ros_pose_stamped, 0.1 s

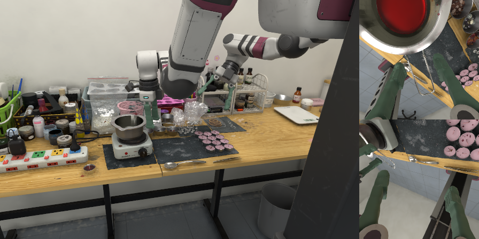R 454 34 205, -32 54 -78, -41 -82 -40, 100. L 444 263 144, 3 -9 -100, 90 -42 6, 50. Camera -333 386 506, 88 -25 -41, -25 -97 4
right_pose: {position: {x: 0.4543, y: 0.0340, z: 0.2048}, orientation: {x: -0.928, y: 0.162, z: 0.216, w: 0.255}}
right_gripper: {position: 0.1000}
left_pose: {position: {x: 0.4443, y: 0.2634, z: 0.1442}, orientation: {x: 0.844, y: 0.534, z: -0.014, w: 0.046}}
left_gripper: {position: 0.0505}

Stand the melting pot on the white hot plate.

right_pose: {position: {x: 0.4541, y: 0.0341, z: 0.2050}, orientation: {x: -0.929, y: 0.162, z: 0.215, w: 0.255}}
left_pose: {position: {x: 0.4422, y: 0.2586, z: 0.1748}, orientation: {x: 0.843, y: 0.532, z: 0.004, w: 0.079}}
left_gripper: {position: 0.0873}
